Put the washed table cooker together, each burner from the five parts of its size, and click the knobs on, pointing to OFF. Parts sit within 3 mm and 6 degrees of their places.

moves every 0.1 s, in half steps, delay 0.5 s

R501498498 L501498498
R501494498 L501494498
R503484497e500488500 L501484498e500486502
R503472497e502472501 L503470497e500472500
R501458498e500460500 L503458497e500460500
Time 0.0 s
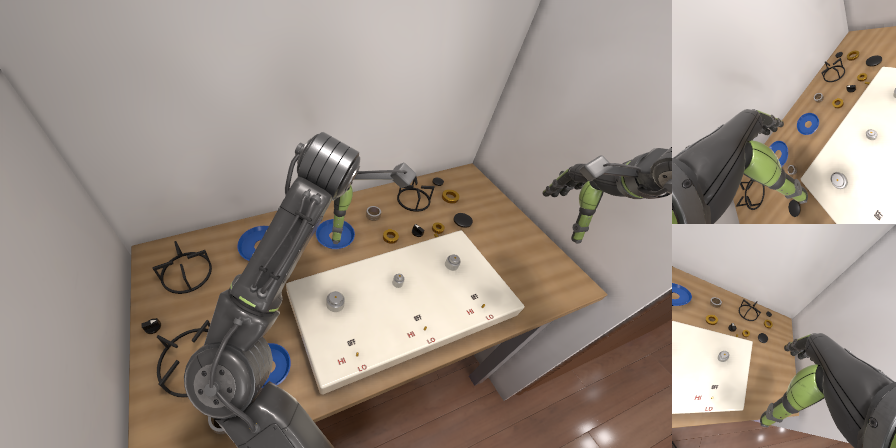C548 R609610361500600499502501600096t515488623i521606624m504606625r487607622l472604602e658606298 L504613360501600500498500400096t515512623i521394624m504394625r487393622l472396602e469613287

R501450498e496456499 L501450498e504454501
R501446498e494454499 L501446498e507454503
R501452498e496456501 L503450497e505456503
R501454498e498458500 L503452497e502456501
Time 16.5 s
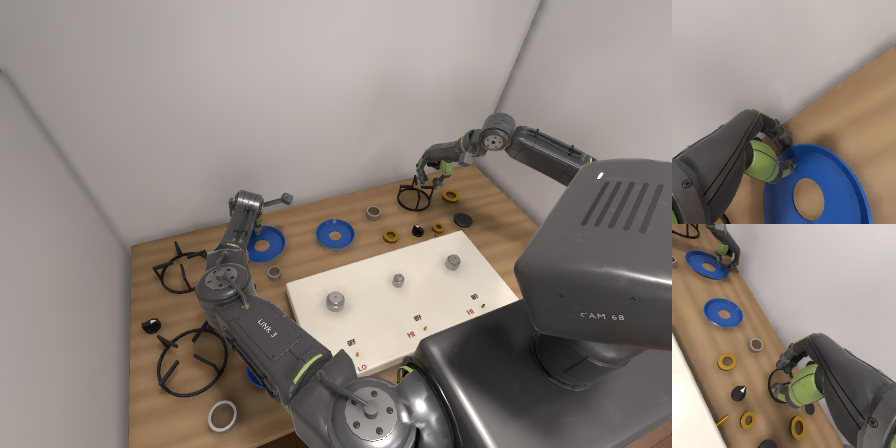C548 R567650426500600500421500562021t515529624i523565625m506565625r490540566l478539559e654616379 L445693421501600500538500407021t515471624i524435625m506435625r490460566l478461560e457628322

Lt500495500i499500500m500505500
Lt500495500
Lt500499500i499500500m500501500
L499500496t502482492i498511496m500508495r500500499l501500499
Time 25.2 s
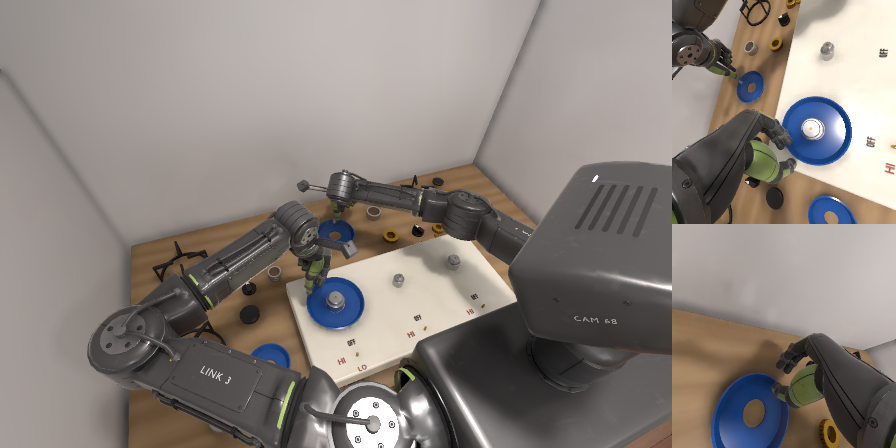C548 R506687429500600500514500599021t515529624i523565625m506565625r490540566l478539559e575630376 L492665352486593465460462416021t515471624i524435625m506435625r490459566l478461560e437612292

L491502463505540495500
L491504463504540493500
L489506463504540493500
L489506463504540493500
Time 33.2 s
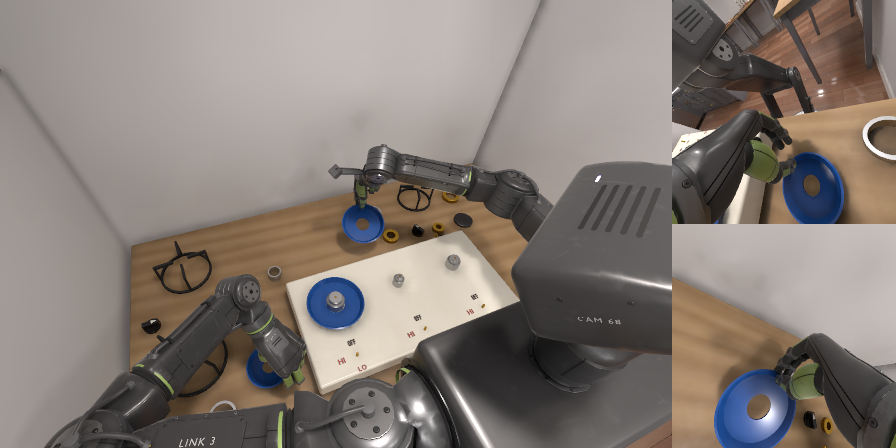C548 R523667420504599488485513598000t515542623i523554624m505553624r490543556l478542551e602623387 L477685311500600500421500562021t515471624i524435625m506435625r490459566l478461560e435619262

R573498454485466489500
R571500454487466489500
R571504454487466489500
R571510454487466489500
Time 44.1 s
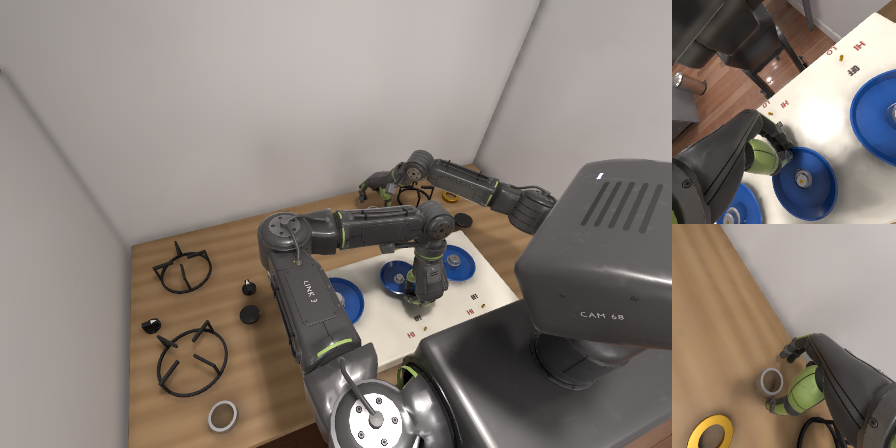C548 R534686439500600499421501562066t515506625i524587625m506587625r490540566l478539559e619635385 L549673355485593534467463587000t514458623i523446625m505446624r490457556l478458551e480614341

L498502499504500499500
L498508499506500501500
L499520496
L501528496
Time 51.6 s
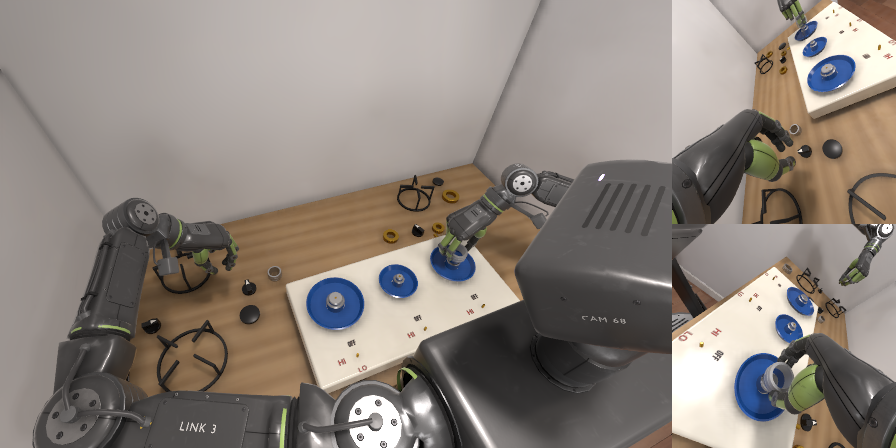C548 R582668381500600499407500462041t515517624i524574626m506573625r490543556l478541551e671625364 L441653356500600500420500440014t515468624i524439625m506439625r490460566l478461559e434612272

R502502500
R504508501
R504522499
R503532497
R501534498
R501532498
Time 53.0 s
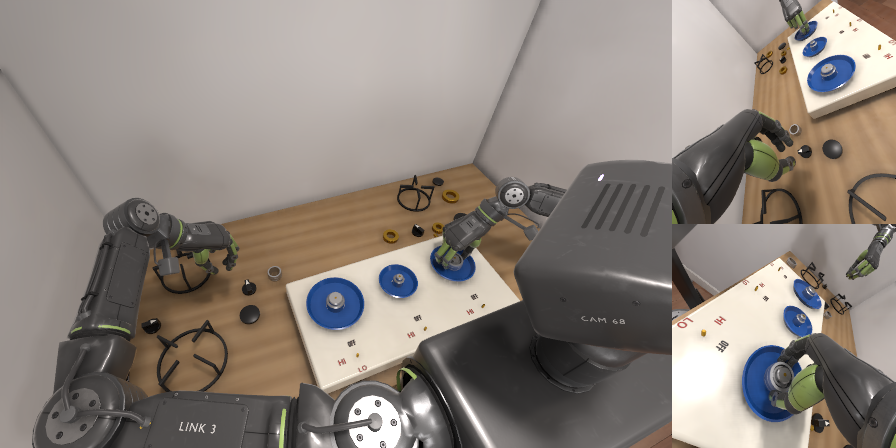C548 R582678381500600499407500462041t515517624i524574626m506574625r490543556l478541551e672628363 L441653356500600500420500440014t515468624i524439625m506439625r490460566l478461559e434612272

Rt500498500i500502500m500502500 L508506449500524500500t500518500i500482500m500482500
R502496500t500496500i500504500m500504500 L509506444500532500500t500529500i500471500m500472500
R502480500t500493500i500509500m500509500r500499502l500499501 L511508442500536500500t500525500i499475500m500476500
R502462501500502500500t500495500r500497503l500498505 L509510442500538500500m500485500
R506454517500508500500i500504500m500504500r500498506 L509510442500538500500
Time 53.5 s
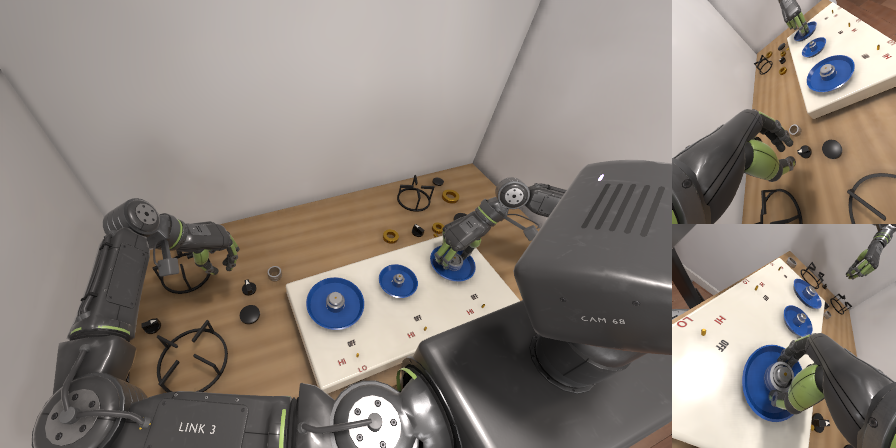C548 R582678381500600499407499462042t515517624i524574626m506574625r490543556l478541551e672628363 L441654355500600500419500442014t515468624i524439625m506439625r490460566l478461559e434612271

R511458538500516500500t500496500i500504500m500505500r500499504 L509510442500538498500i500499500
R517468562500526500500t500491500i500509500m500509500r500500503 L509510442498538499500
R522478575500534500500r500500502l501500502 L509512444498538500500
R523486581500536500500r500500502 L509512444500538500500
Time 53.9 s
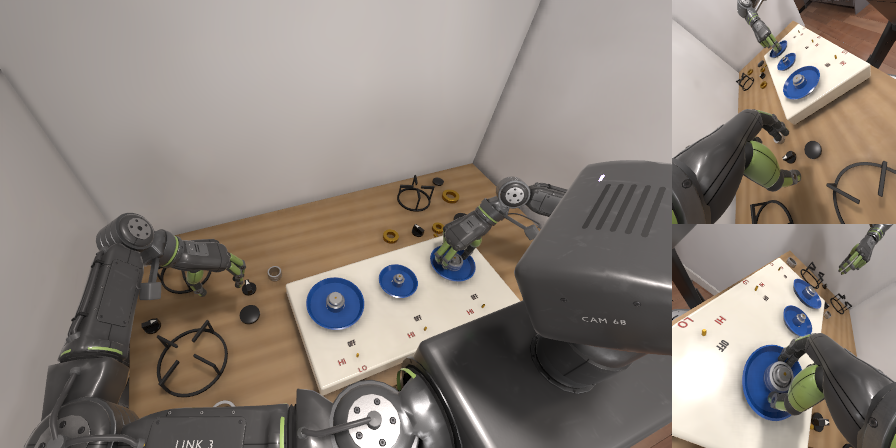C548 R582677382500600499407500462051t515513624i524579626m506579626r490543556l478541551e672627363 L443656344500600501408500461065t515493625i524413626m506414625r490460566l478461559e434613265

R524492583500538502500r500500502 L509512442500536500500
R524496583500538502500r500500502l500500502 L508512440498536500500
R524500583502538500500r500500502e492494510 L509514442498538500500
R523504581502538500500r500500502l500500502 L507514445500538500500
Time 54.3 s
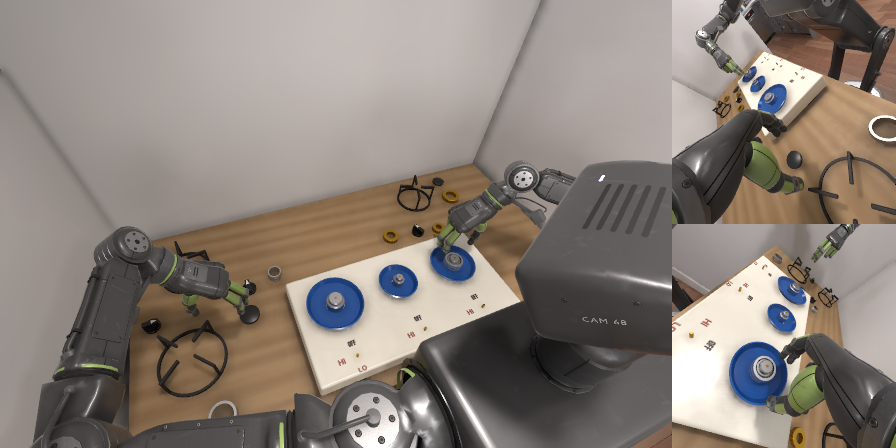C548 R584668390500600499404500474065t515507624i524587626m506587626r490540562l478539556e672625363 L444658332501600501401501488076t515499625i523408625m506408625r490460566l478461559e434613260

R523506581502538500500 L507516445500536498500
R523508581502538500500 L509516442500536498500
R522510583502538500500 L509518442498538500500
R524512583502538500500 L507520445498538500500
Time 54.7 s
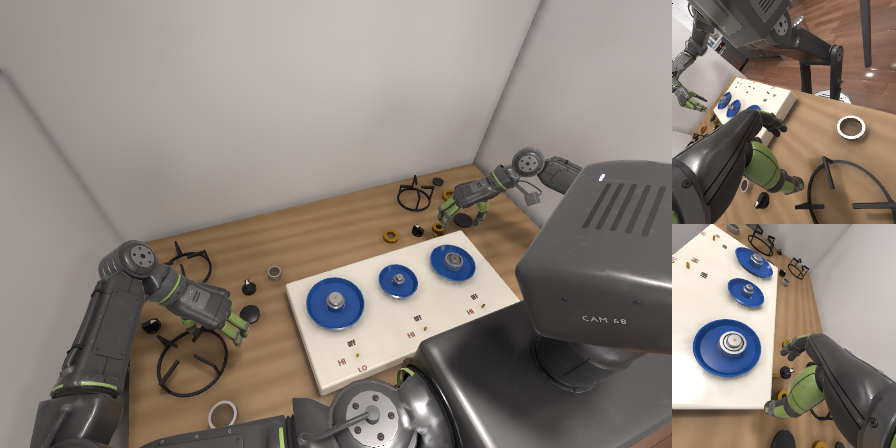C548 R589667408499600498400499501075t515502624i524592626m506592626r490540564l479539558e672624364 L446662319500600501401500516076t515499625i523408625m506408625r490460566l478461559e435613255

R521516581502538500500 L506524447500538500500
R521520579502540500500 L506528449500538500500
R522524577500538500500 L507532453498536500500
R522528577502538500500 L507540468500532500500
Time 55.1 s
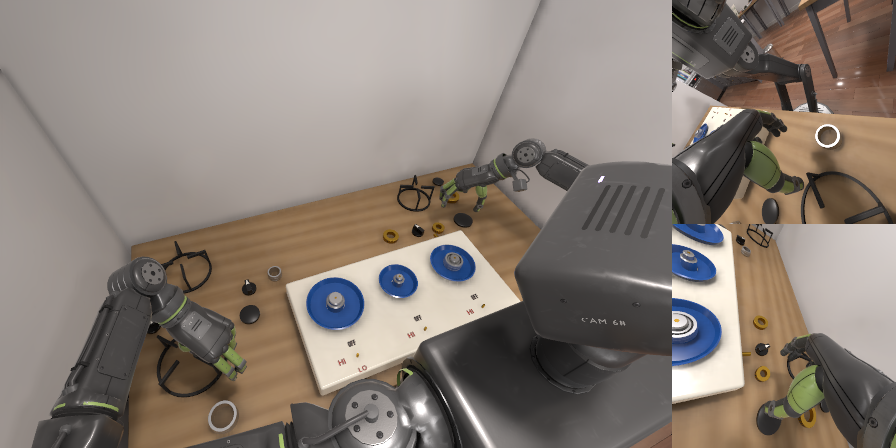C548 R593668423499600499403500526076t515501624i524592626m506592626r490540566l479539560e669624367 L447665309501600501408501540076t515499625i523408625m506408625r490460566l478461559e436613249

R520534573502538500500 L504546481500526500500
R515542564502532500500 L500540492500514500500
R512546551502526500500e465510519 L500530498500506500500
R509542531502516500500 L502518500
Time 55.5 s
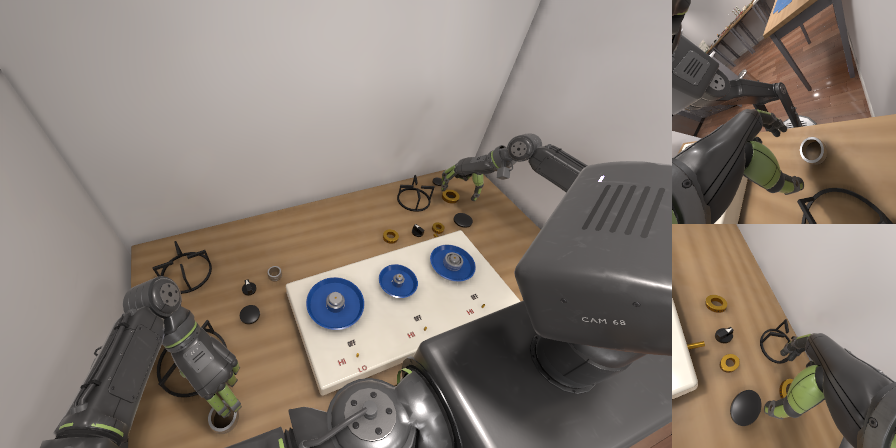C548 R598672442499600499415500552076t515501624i524592626m506592626r490540566l479539560e663627371 L448670298500600501423500564076t515499625i523408625m506408625r490460566l478461559e438612243

R505528513502506500500 L501506498
R502516501
R502506500 L501498498
hold
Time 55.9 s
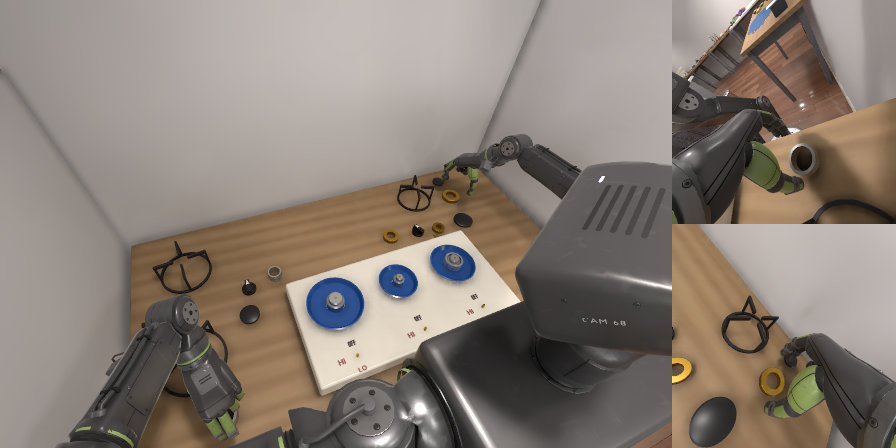C548 R603680460499600499434500576076t515501624i524592626m506592626r490540566l479539560e655630376 L449680292500600500440500580076t515499625i523408625m506408625r490460566l478461559e438612243

hold
hold
L500512500
L498526500
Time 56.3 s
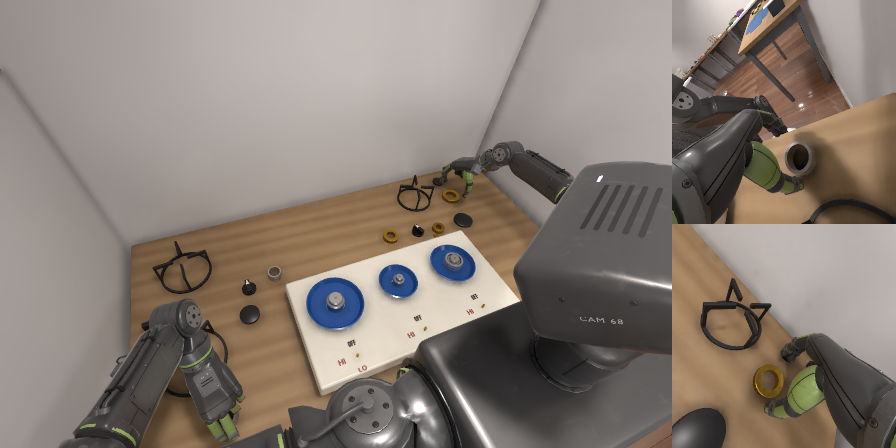C548 R604687464499600499440500580076t515501624i524592626m506592626r490540566l479539560e651631378 L449683292500600500440500580076t515499625i523408625m506408625r490460566l478461559e438613244

L500534498
L501536498t500495500i500506500m500506500
L501528498t500489500i500512500m500512500
L502514500500500502500t500489500i500512500m500512500
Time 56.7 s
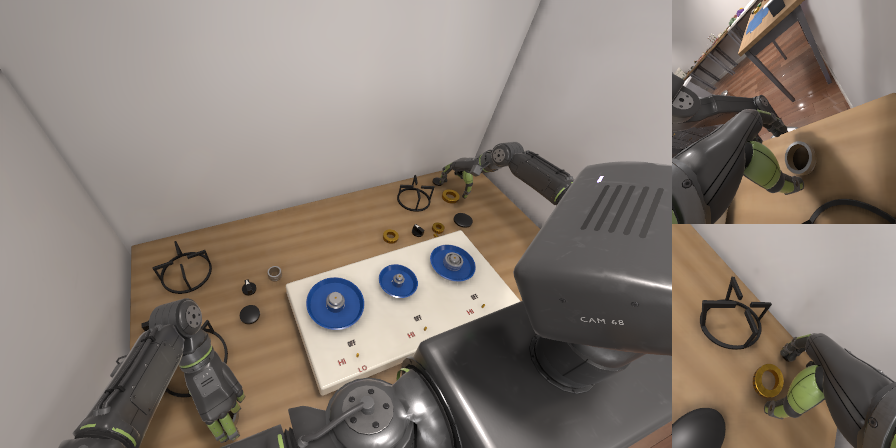C548 R604688464500600500440500580076t515501624i524592626m506592626r490540566l479539560e651632378 L449683292500600500440500580076t515499625i523408625m506408625r490460566l478461559e438613244

L501504498t500490500i500511500m500512500
L501500498t500492500i500505500m500505500
Lt500499500i500501500m500501500
Lt501493499i500502500m500502499r500500498l500500499
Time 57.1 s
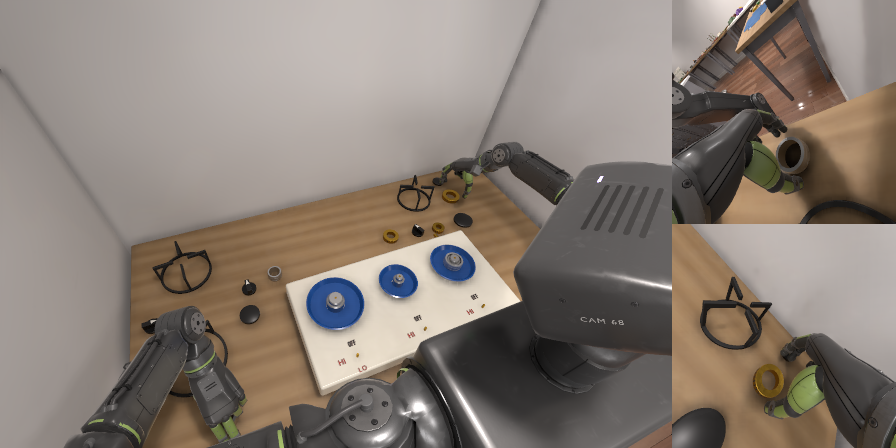C548 R604688464500600500440500580076t515501624i524592626m506592626r490540566l479539560e651632378 L448691292500600500440500580071t515496625i523411625m506411625r490460566l478461559e437615246

Lt501487498i499505499m500505498r500500497l501500497
Lt501486498i499506499m500506498
Lt501485498i499509499m500508498r500500497
Lm500509499r500500497l501500498
L502496500l500500498
L502480500t500485499m500508499r500500497l500500498
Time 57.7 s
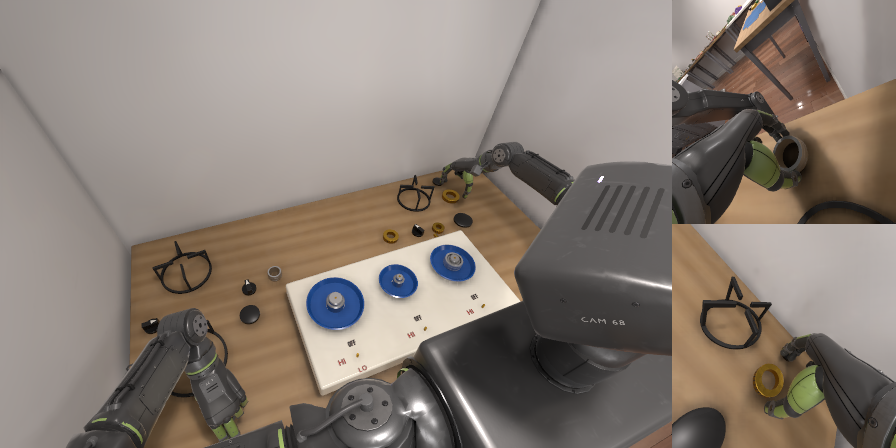C548 R604688464500600500440500580076t515501624i524592626m506592626r490540566l479539560e651632378 L448692292500600500440500580054t515489625i524420626m506420626r490460566l478461559e437615247

L507464504500498500500l500500498
L524450521500490500500r500499497l500499498
L540442540500484500500
L554444555500478500500
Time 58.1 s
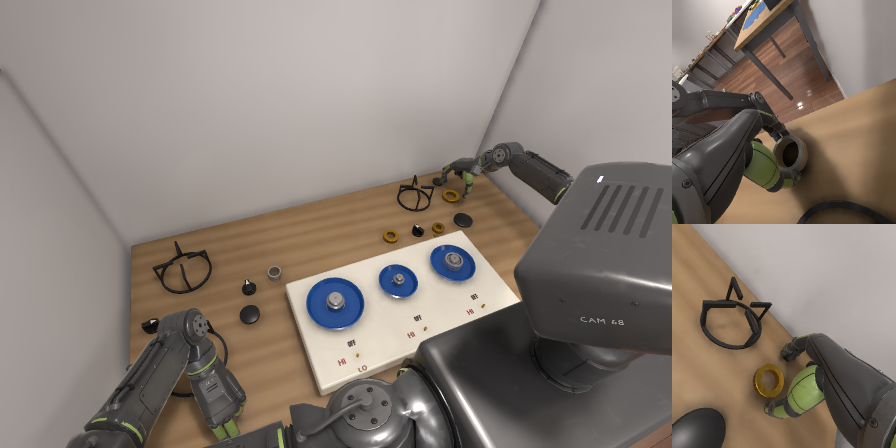C548 R604688464500600500440500580076t515501624i524592626m506592626r490540566l479539560e651632378 L448692292500600500440500580052t515488624i523421625m506421625r490460562l479461556e437615247

L562450563500474500500t501484498r500499498l500499498
L568454568500472500500
L568460568500472500500
L568464570502472500500r499498499
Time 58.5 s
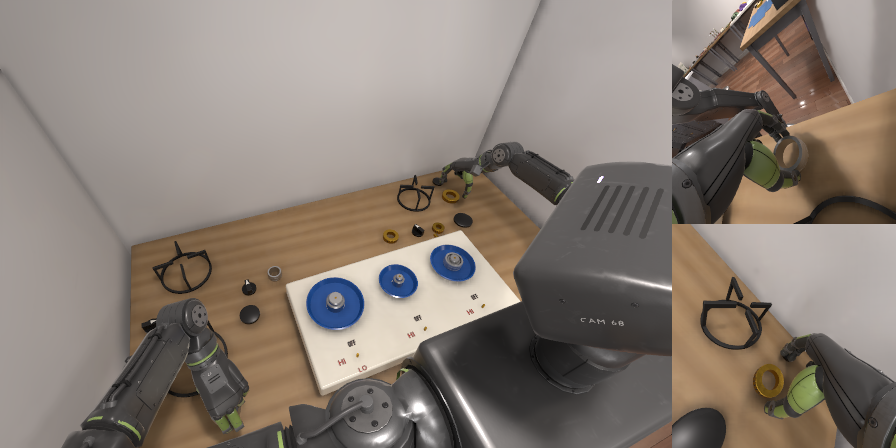C548 R604687464500600500440500580076t515501624i524592626m506592626r490540566l479539560e651632378 L452684295500600500436500577052t515488624i524421625m506422625r490460559l479460553e437614246

L570466570502472500500e494506561
L570468570502472500500e498504568
L570472570500470498500e500504568
L570476572500470498500e502502569
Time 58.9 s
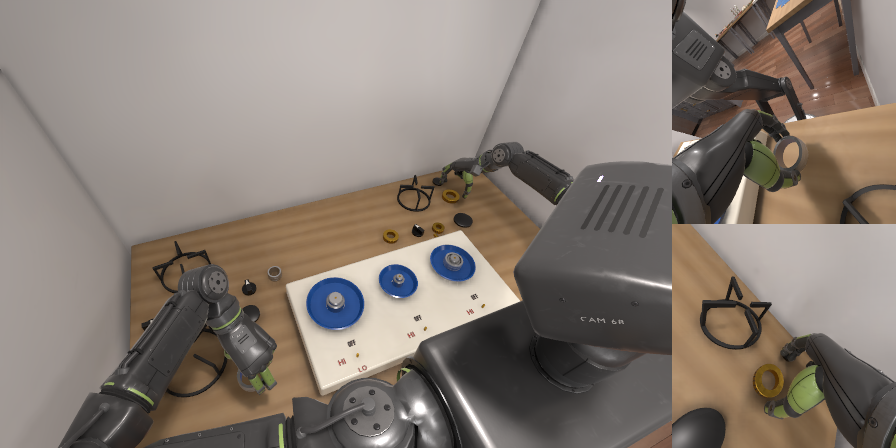C548 R604688464500600500440500580076t515501624i524592626m506592626r490540566l479539560e651632378 L465674309499600499423500564052t515488624i524421625m506422625r490459556l478459551e435616255

L570478572502472500500e507504572
L570482572502472500500
L570488570502472500500
L560498562502476500500
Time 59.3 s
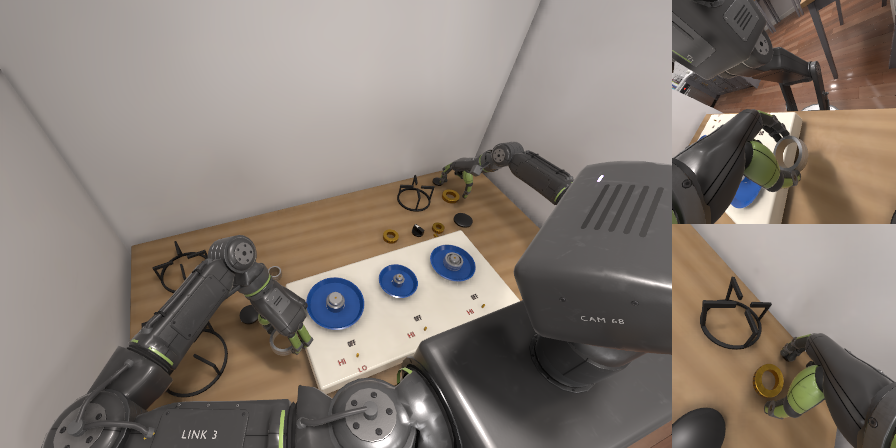C548 R604688464500600500440500580076t515501624i524592626m506592626r490540566l479539560e651631378 L480667324500600500411500546052t515488624i524421625m506422625r490457556l478459551e434618268

L549504550502480500500
L530512530
L516516515502496500500
L507512503
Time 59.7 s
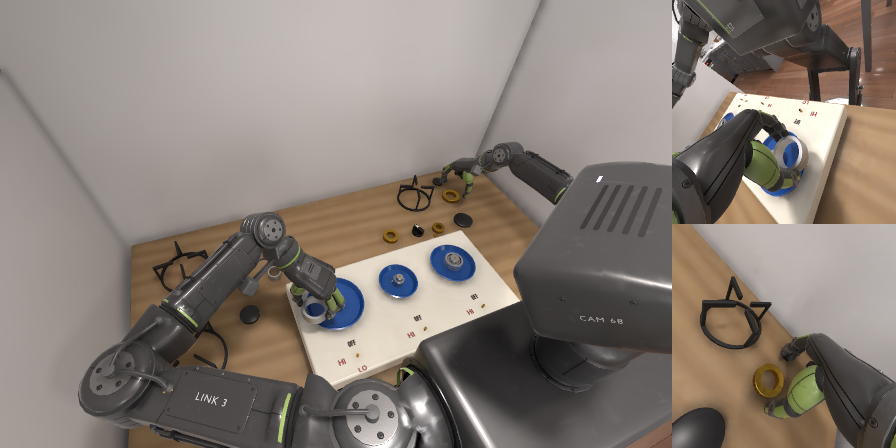C548 R604688464500600500440500580076t515501624i524592626m506592626r490540566l479539560e651632377 L496663340500600499404501526052t515488624i524421625m506422625r490457556l478459551e436619284

L500506498
hold
hold
L500498498
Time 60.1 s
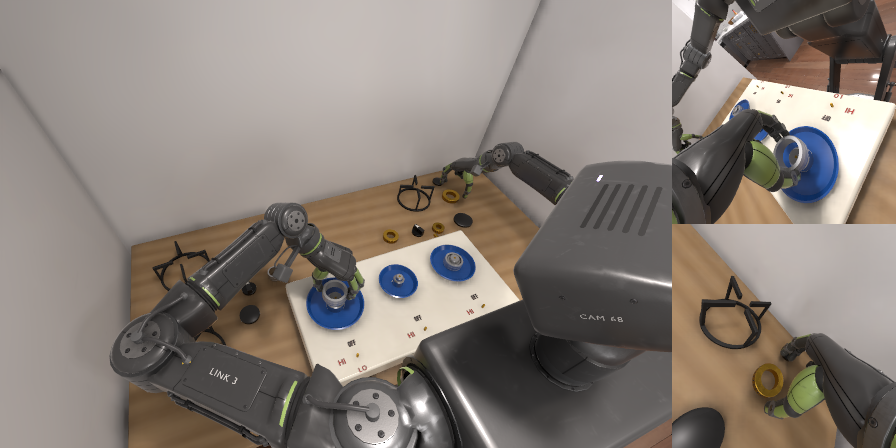C548 R604688464500600500440500580076t515501624i524592626m506592626r490540566l479539560e652632377 L505665350500600499401500515052t515488624i524421625m506422625r490457556l478459551e439621295

hold
hold
hold
L499498496
hold
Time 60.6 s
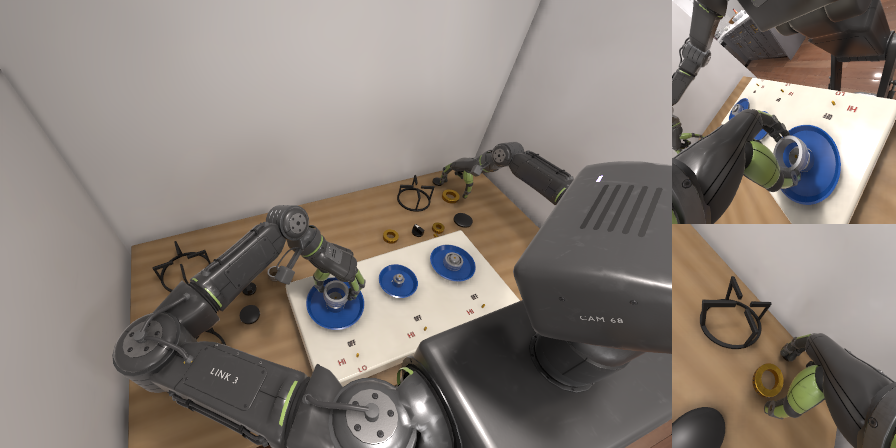C548 R604688464500600500440500580076t515501624i524592626m506592626r490540566l479539560e652632377 L505666350501600500401501515052t515488624i524421625m506422625r490457556l478459551e439622296

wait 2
L498502499
L498508499
L498520499
L500530498
L499534496e502508501
L499532496
L500522498
L500514498
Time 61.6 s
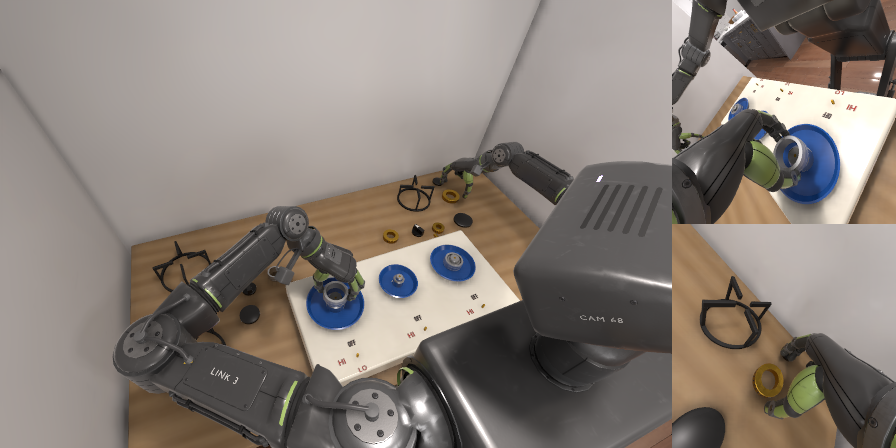C548 R604688464500600500440500580076t515501624i524592626m506592626r490540566l479539560e652632377 L505667350501600500401501515052t515488624i524421625m506422625r490457556l478459551e439623295

hold
L499500496
hold
hold
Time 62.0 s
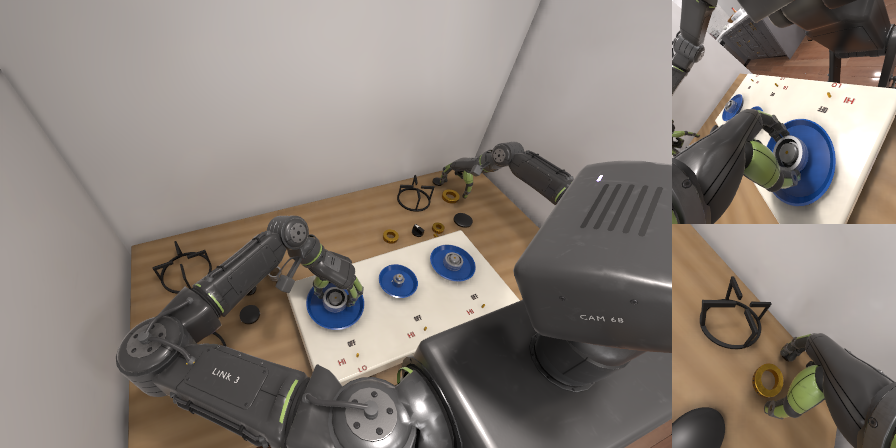C548 R604688464500600500440500580076t515501624i524592626m506592626r490540566l479539560e652631377 L505674350501600500401501515052t515488624i524421625m506422625r490457556l478459551e440625295

R497510495 Lt501489499i500506500m500506499
R492522494500500498500 Lt500496500i500502500m500502500
R495528495 Lt500501500i500499500m500499500
R497524497t500507500i499496500m500494500 Lt500503500i500497500m500497500
R499518496t500513500i499490500m500488500 Lt500505500i500495500m500495500
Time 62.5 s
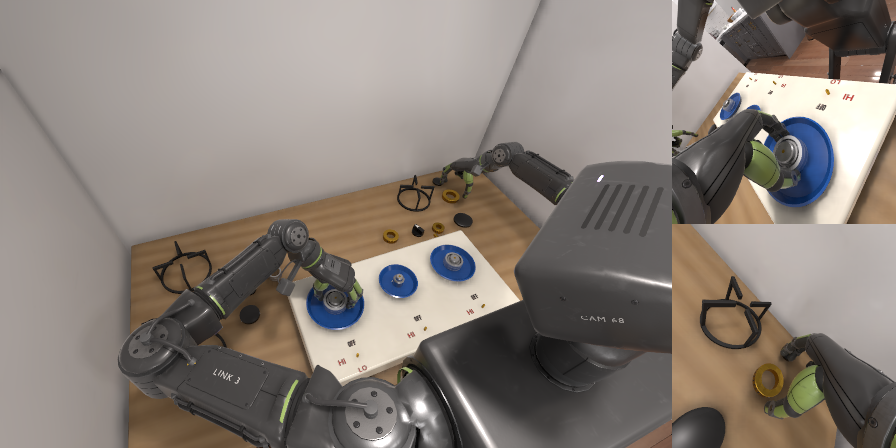C548 R604688464500600500440500580076t515501624i524592626m506592626r490540566l479539560e651632377 L505676350501600500401501515052t515488624i524421625m506422625r490457556l478459551e440625295

R499512496i500490500m500488500 Lt500507500i500491500m500491500r500502504l500500503
R500504498t500511500i500490500m500489500 Lt500504500i500494500m500493500r500501503l500501503
Rt500498500i500495500m500495500 Lt500501500m500496500r500502507l501502506
Ri500495500m500500499 Lr500500504l501501503
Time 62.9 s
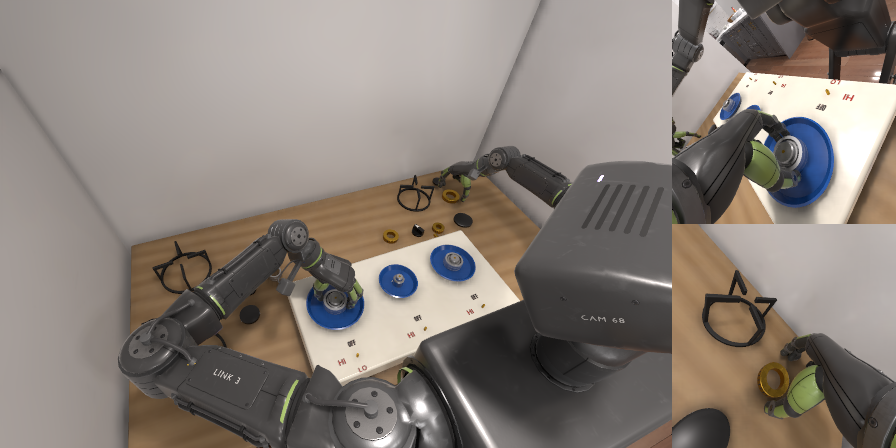C548 R603692464500600499440501580076t515501624i524592626m506592626r490540566l479539560e650633377 L505676350501600500401501515054t515489624i524421626m506421626r490457556l478459551e440625295

Rt500503500i500499500m500498499 Lr500500504l500500503
Rt501512499i500498499m500496499r500500498l500500498 Lr500500502l500500502
Rt501518498i499496499m500493498r500500497l501500497 Lr500500502
Rt501516498 Lr500500502
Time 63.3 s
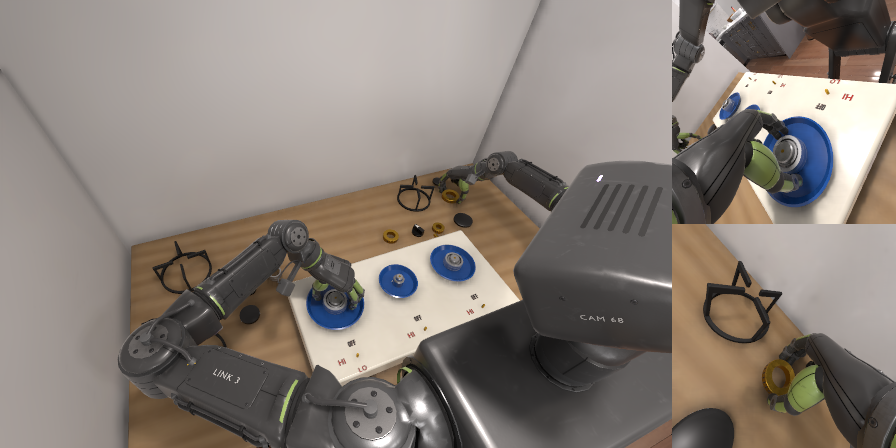C548 R603695464500600499440501580054t515512624i524582626m506581626r490540566l479539560e650635377 L505676350501600500401501515068t515495624i524412626m506413626r490458559l478459553e440626295

Rt500515498i499493499m500491498r500500497l501501497 Ll501500501
Rr500500497 Lr500501501
Rl500500498
R497494497r500500497l500500498 Lr500501501
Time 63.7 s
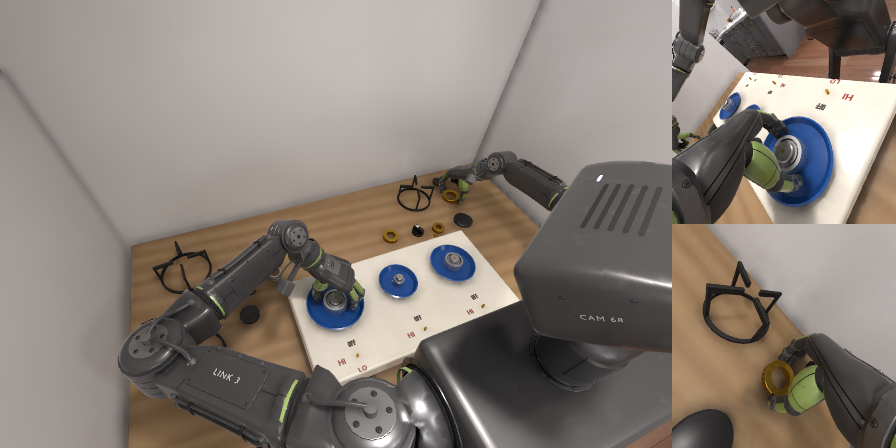C548 R603695464500600499440501580053t515511624i524580626m506580625r490540566l479539559e650635377 L505676350501600500401501515068t515495624i524412626m506412626r490459563l478460557e440626295

hold
Rr499501497l500501498
hold
hold
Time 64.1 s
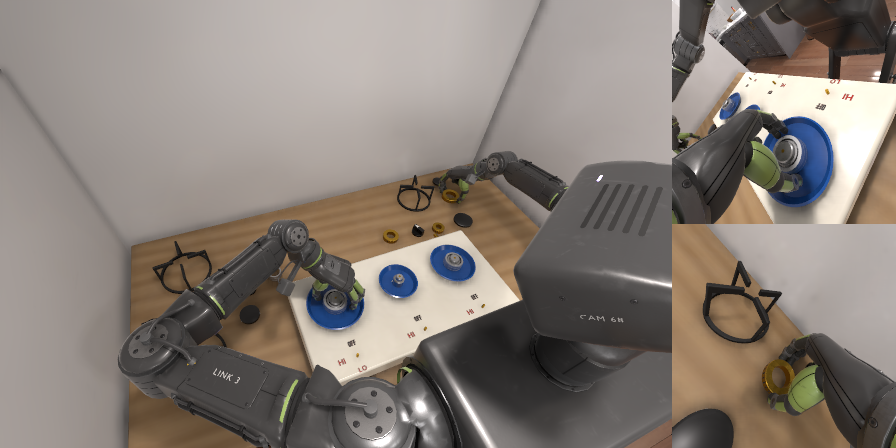C548 R603695464500600499440501580051t515513624i523580625m506579625r491540562l479540555e650635377 L505676350501600500401501515068t515495624i524412626m506412626r490459565l479460559e440626295

R499474496r500501498l500501498 L500480498
R499450496 L498460499
R496428491 L492448502500498500500
R487422480500498500500r500502499 L482450510500496500500t500495500i500504500m500505500
R471422464500496500500 L464460521500494500500
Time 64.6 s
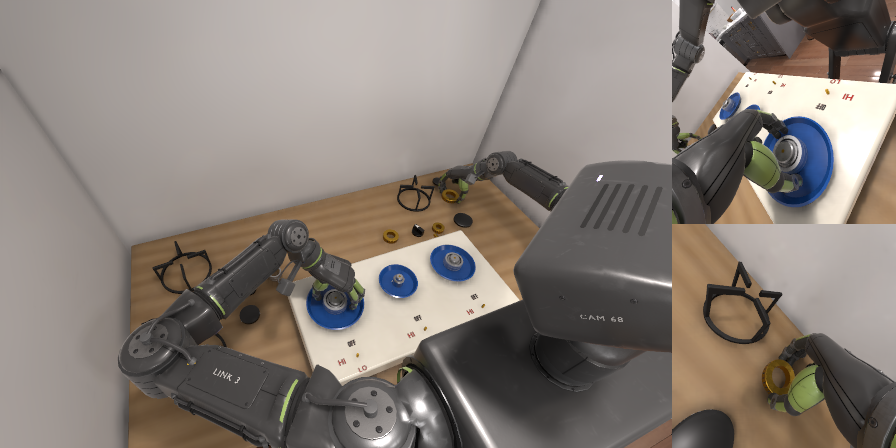C548 R603695464500600499440501580051t515513624i523580625m506579625r490541558l479541553e650635377 L505676350501600500401501515068t515495624i524412626m506412626r490460566l479460559e440625295

R452430446500494500500 L448472533500490500500i500504500m500505500
R440442428500494500500e521478493 L430492543498486500500i500501500m500501500
R434454421500492500500e517480494 L418506552500484500500t501493500i499503500m500504499r500500498l500500499
R431464418498490500500 L414520555500482502500t500498500i500501500m500502499r500500499l500501500
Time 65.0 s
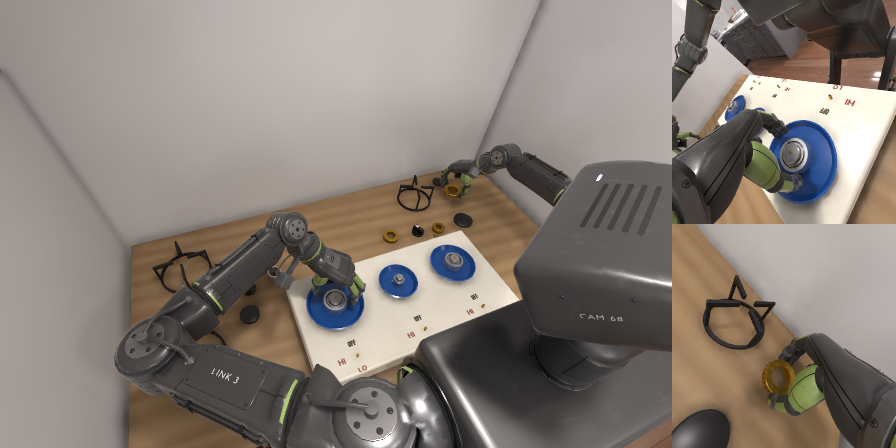C548 R603687463500600499440501580051t515513624i523580625m506579625r490542556l478542551e652631377 L504670351501600500401501514068t515495624i524412626m506412626r490460566l479460559e439623295

R429468416498490500500 L414530555500482502500t501492499i500505499m500505499r500500498l500500499e509506519
R429472416500490500500 L418540554500484502500t500502500i501500500m500499500r500500501l500500501e513510528
R428476414500488500500 L422548551500486502500i500499500e517512535
R428480414498486500500 L436550542500490502500
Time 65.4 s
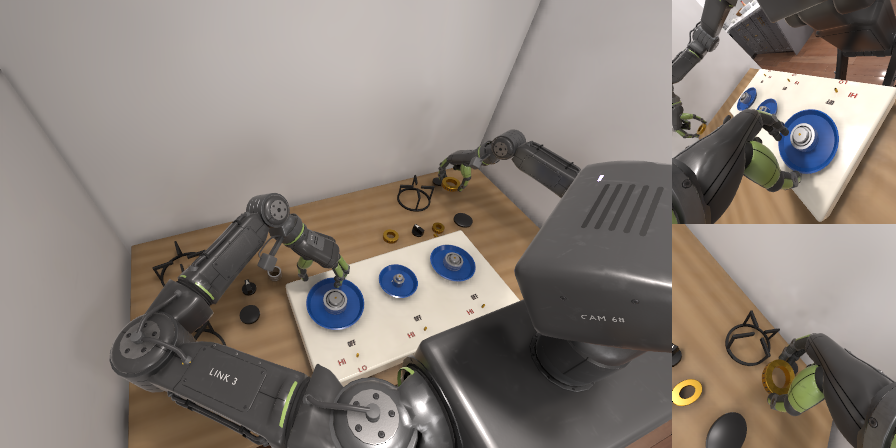C548 R594672453500600500437500578051t515513624i523579625m506579625r490543556l478542551e657626375 L494664358501600499400501507058t515490624i524416626m506417626r490460566l479460559e439621295

R428482414498484500500 L448546533500494502500
R428484414500482500500 L468540520
R426486415500482500500 L484530510502498501500
R428488414500482500500 L495516503
